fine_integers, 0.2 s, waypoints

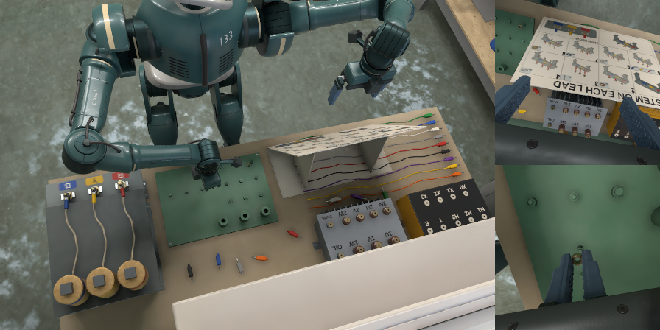R 360 -34 852, -1 1 -100, 99 12 -1, 12. L 330 349 1182, 0 0 -100, 0 100 0, 110. Base. Camera 763 -141 1987, -35 20 -92, 25 96 11
35962,-3400,85235,-20724,-23407,78,1241,32965,34905,118167,-25,31412,-16,11000,0,0,0

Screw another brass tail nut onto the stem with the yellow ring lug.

35633,-8691,88237,-17011,-26094,261,834,32999,34840,118186,-28,31414,-16,11000,-28,2,0
